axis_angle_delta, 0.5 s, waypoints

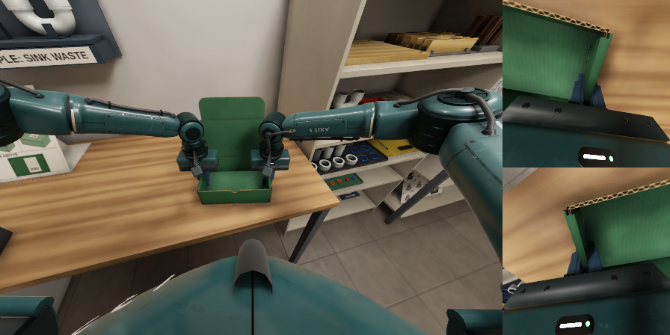R 482 -52 30, 2 1 -100, -5 100 0, 9. L 478 159 28, 0 0 -100, -4 100 0, 9. Base. Head 0 45. Camera 110 1 463, 71 0 -71, 1 -100 0

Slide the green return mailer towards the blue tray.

right position: 0.0 -0.3 -0.1; rotation: -0.06 0.94 0.32 0.7; gripper: 2.4
left position: 0.0 0.2 -0.2; rotation: 0.33 0.85 -0.41 0.4; gripper: 0.0
base: 0.0 0.0 0.0
